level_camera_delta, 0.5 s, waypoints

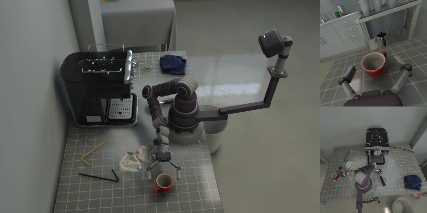R 12 950 570, 3 29 -96, -100 0 -3, 92. Camera 1001, 0 71 71, 100 0 0

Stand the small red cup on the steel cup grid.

R500500500500500500460
